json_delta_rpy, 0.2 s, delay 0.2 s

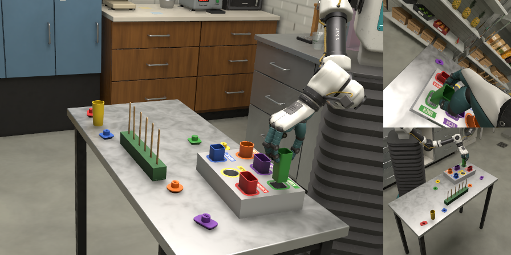R 581 -265 135, 1 -2 -100, 58 -82 2, 29, tips 15 25 124, 23 69 125, 6 69 125, -10 43 56, -22 42 51. Base. Camera 1763 -251 641, -91 -19 -36, -24 97 7

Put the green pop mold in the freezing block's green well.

{"arm": {"position": {"x": -0.3, "y": -0.3, "z": -7.4}, "rotation": {"roll": -0.4, "pitch": -0.1, "yaw": 0.0}, "grip": 0.15}}
